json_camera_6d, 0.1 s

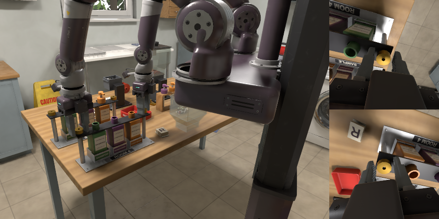R -85 0 945, -4 92 40, -37 36 -86, 38. L -284 67 775, -4 91 41, -68 28 -68, 38. Base. Camera 521, 3 -92 -40
{"right": {"position": [-0.085, 0.000, 0.945], "rotation": [0.928, 0.180, -0.326, -0.371, 0.360, -0.856], "gripper": 0.038}, "left": {"position": [-0.284, 0.067, 0.775], "rotation": [0.729, 0.305, -0.612, -0.683, 0.277, -0.675], "gripper": 0.038}, "base": [0.000, 0.000, 0.000]}

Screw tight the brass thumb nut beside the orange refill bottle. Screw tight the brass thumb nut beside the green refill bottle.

{"right": {"position": [-0.084, 0.001, 0.945], "rotation": [0.966, 0.134, -0.220, -0.255, 0.380, -0.889], "gripper": 0.020}, "left": {"position": [-0.284, 0.067, 0.775], "rotation": [0.807, 0.269, -0.526, -0.589, 0.312, -0.745], "gripper": 0.020}, "base": [0.000, 0.000, 0.000]}
